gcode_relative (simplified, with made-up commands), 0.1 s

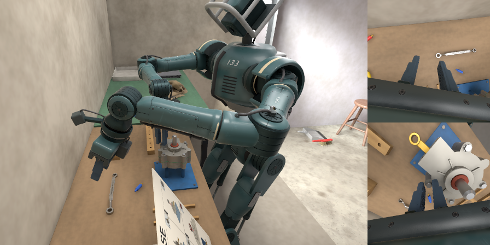R 389 41 139, -1 0 -100, -68 73 0, 15. L 615 254 221, 35 -23 -91, -53 -85 1, 38. Base. Camera 606 782 598, -34 -83 -44, -93 37 2

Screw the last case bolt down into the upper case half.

T1 G91 G1 X0.0 Y0.0 Z0.0 A0.0 B0.0 C-0.9 S8.4
